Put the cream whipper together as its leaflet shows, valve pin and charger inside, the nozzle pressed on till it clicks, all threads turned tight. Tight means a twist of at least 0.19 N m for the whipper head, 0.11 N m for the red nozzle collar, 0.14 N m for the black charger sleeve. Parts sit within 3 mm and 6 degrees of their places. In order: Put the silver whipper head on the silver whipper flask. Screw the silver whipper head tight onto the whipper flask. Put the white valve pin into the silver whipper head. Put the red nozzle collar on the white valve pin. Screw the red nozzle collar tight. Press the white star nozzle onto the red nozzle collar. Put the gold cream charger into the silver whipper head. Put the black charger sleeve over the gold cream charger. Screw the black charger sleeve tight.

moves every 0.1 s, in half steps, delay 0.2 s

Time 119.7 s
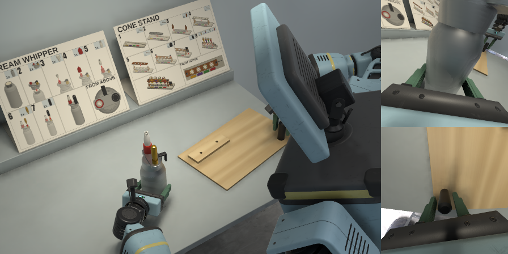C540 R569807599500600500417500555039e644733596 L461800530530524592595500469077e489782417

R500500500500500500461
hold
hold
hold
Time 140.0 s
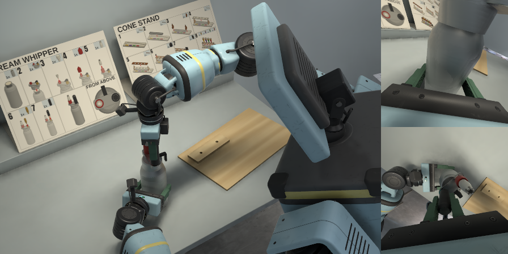C540 R464761522501600500526499597026e531701557 L461800530530524592595500469077e489781417

R500502500499622502500
R499500502499622502500
R499500502499622502500
R500500500499620502500
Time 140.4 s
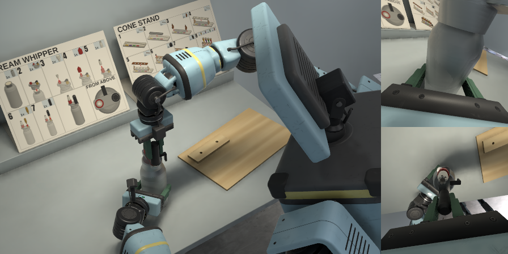C540 R464761522501600500587499549026e532697556 L461800530530524592595500469077e489781417

R500502500499622502500e507474486
R500500500499606502500
R499500502501582503500
R499500502501552503500
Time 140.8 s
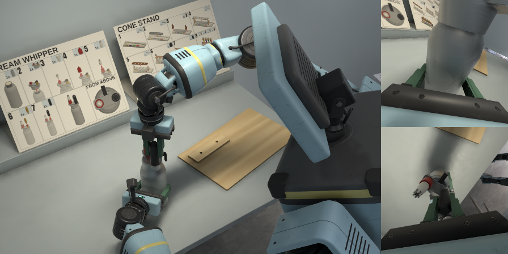C540 R464761522501600500590499457026e533692552 L461800530530524592595500469077e489781417

hold
hold
R499500502501500503511
hold
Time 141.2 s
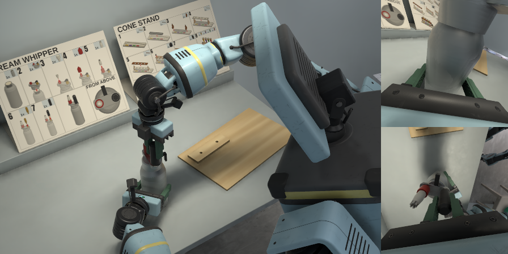C540 R464761522501600500578499437026e533691552 L461800530530524592595500469077e489781417

hold
R500500500500468500500
R498500499500420500500
R498500499500390500500
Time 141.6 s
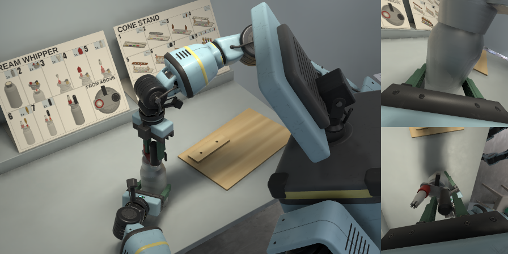C540 R464761522500600500579500439037e533690552 L461800530530524592595500469077e489781417

R500500500502382501500
R500500500502380501500
R498502499500378500500
R498500499500378500500
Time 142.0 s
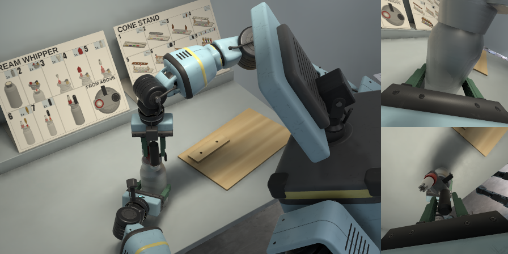C540 R464761522500600500599500514037e532694555 L461800530530524592595500469077e490781417

R501500498502378501500e498514508
R501500498502378501500
R501500498500378500500
R500500500500378500500
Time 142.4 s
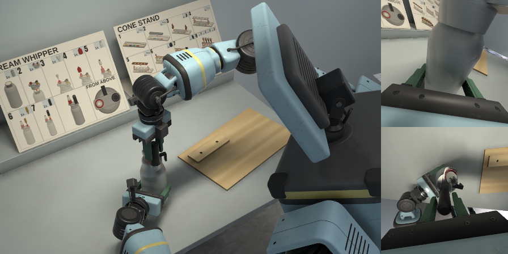C540 R464761522500600500551500586037e531699557 L461800530530524592595500469077e489781417

R500500500500380500500e498510504
R501500498502380501500
R501500498502378501500
R501502498500378500500
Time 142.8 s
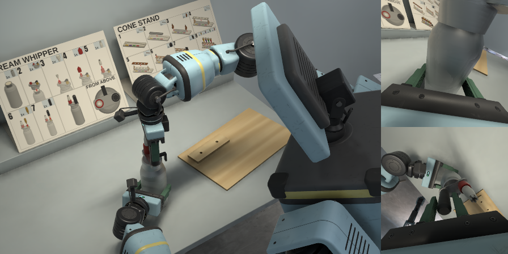C540 R464761522500600500464500593037e531702558 L461800530530524592595500469077e490781417

R500500500500380500500
R502500501500378500500
R502500501502378501500
R503500499502378501500e498510504
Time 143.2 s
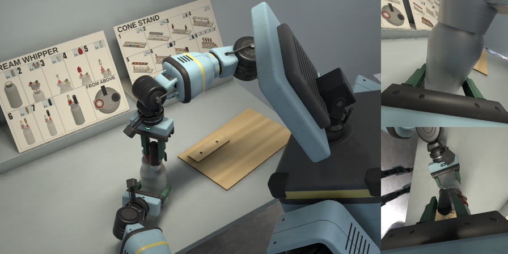C540 R464761521500600500405500531037e530706559 L461800530530524592595500469077e490781417

R502500501500380500500
R500500500500394500500
R499500502500418500463
R500500500500450500500
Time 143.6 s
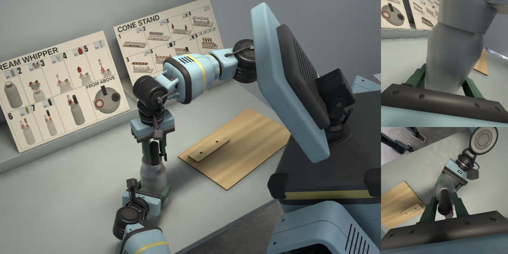C540 R464761522500600500416500445037e530709561 L461800530530524592595500469077e489781417

R500500500500478500500
hold
hold
hold
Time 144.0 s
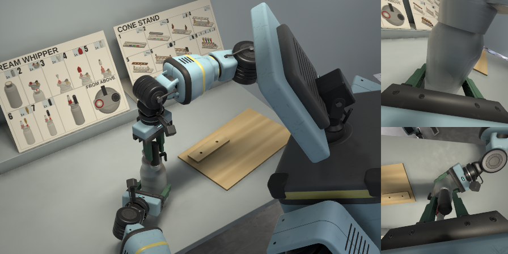C540 R464761521500600500438500422034e530710561 L461800530530524592595500469077e489781417

R500500500500502500500
R500500500500532500500e504490500
R500500500500580500500
R500500500500612500500
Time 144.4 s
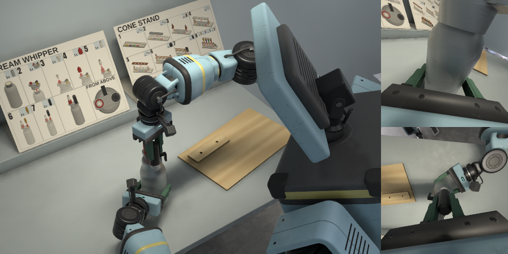C540 R464761521500600500435500424026e529710561 L461800530530524592595500469077e489781417

R500500500500620500500
R500500500498620499500
R500500500498622499500e501482494
R500500500498622499500
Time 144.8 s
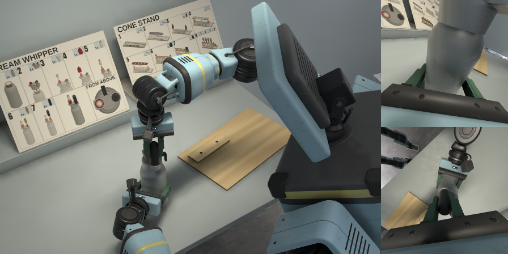C540 R464761521500600500400500504026e530707560 L461800530530524592595500469077e490781417

R500500500498620499500
R500500500498622499500
R500500500497622501500
R500500500497622501500
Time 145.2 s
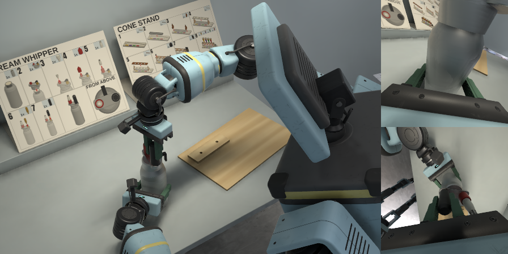C540 R464761522501600501432500574026e530704559 L461800530530524592595500469077e490781417

R500500500497622501500
R498500499497620501500e504480493
R500500500497622501500
R500500500497622501500
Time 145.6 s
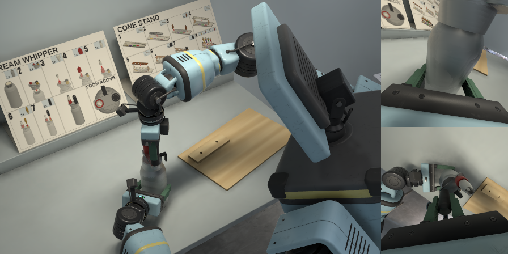C540 R464761522501600500516499599026e531702558 L461800530530524592595500469077e490781417

R500500500499622502500
R500500500499604502500
R499500502499576502500
R499500502499546502500
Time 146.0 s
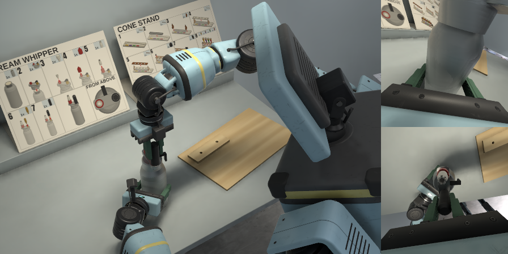C540 R464761522501600500586499551026e531698556 L461800530530524592595500469077e490781417

R500500500499522502500
hold
hold
R498500499499500502513 L500500500500498500534
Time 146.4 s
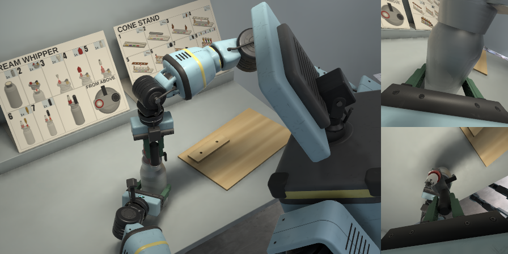C540 R464761522501600500597499524026e532696555 L461800530531524592595500468077e490781417

hold
hold
hold
hold
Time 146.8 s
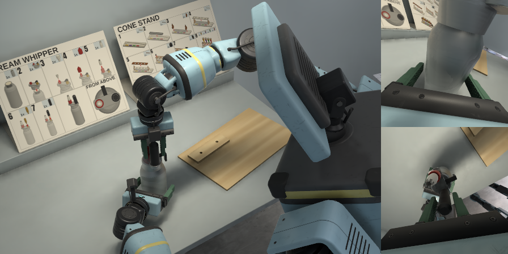C540 R464761522500600500597500524039e532696555 L461800530530524592595500469105e490781417

hold
R500496500 L499498497
R500486500 L496494485
R500470500 L491488469
R500450500e509476491 L482480447
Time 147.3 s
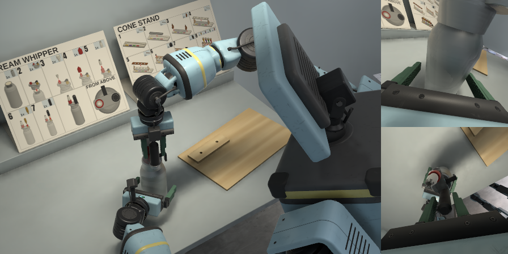C540 R464761522500600500597500524039e532696556 L461800529530524592595500469110e490781417

R505434503e515466492 L478470431
R525428512 L474464425
R547432523 L478460431
R560454532 L485470448
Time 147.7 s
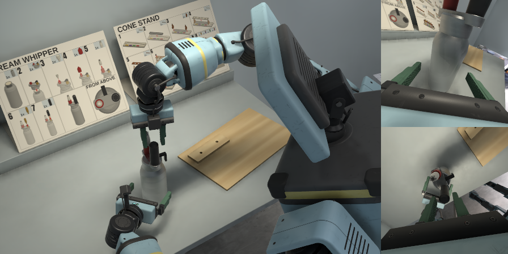C540 R464749522500600500597500524039e534692554 L457795517530524592595500470110e488781408

R560474532 L490480466
R548488525 L494492484
R530494517
R514498507
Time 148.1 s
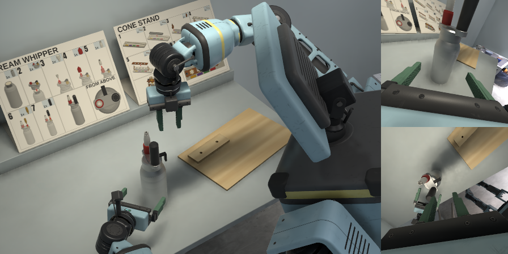C540 R477741528500600500597501524039e543684563 L454789507530524592595500469110e487778398

R504500502
hold
hold
hold
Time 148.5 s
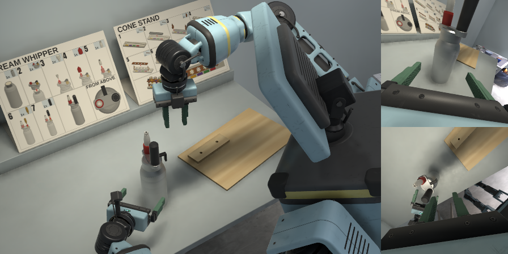C540 R479740530500600500597500524039e547683567 L453789507530524592595500469110e487778398

hold
hold
hold
hold
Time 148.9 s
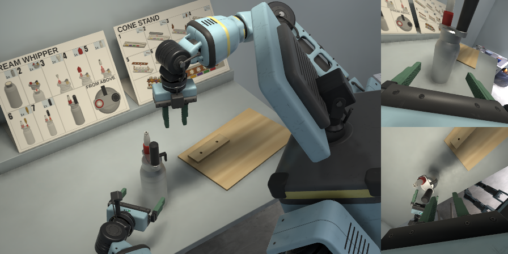C540 R479740530500600500597500524039e547683566 L453789507530524592595500469110e487778398

hold
hold
hold
hold
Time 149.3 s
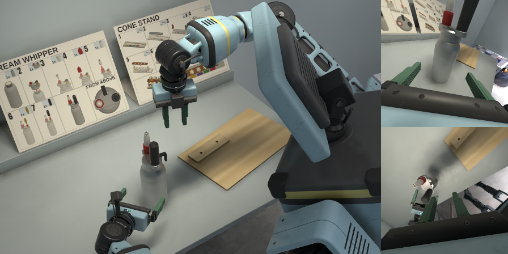C540 R479740530500600500597500524039e547683566 L453789507530524592595500469110e487778398

done
